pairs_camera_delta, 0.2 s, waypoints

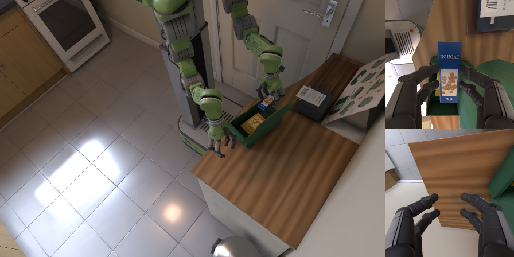R 134 88 1132, 27 75 60, 71 -58 41, 42, tips 18 -29 146, 18 29 147, -18 29 147, -18 -29 147. L 358 -138 1238, 21 57 79, 67 51 -54, 37, tips 18 26 146, 18 -27 146, -18 -27 146, -18 26 146. Base. Camera 1962, -14 -50 -85

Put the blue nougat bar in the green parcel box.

R: position x=+0 y=+0 z=+0 rotation rx=+0.0 ry=+0.0 rz=+0.0 thumb thumb_x=+0 thumb_y=+0 thumb_z=+0 index index_x=+0 index_y=+0 index_z=+0 middle middle_x=+0 middle_y=+0 middle_z=-1 ring ring_x=+0 ring_y=+0 ring_z=+0 | L: position x=-43 y=+46 z=-5 rotation rx=+3.6 ry=+2.2 rz=+6.9 grip=-15 thumb thumb_x=+0 thumb_y=-12 thumb_z=-4 index index_x=+0 index_y=+17 index_z=-4 middle middle_x=+0 middle_y=+18 middle_z=-5 ring ring_x=+0 ring_y=-17 ring_z=-5 | base forward=+0 left=+0 turn_left=+0.0
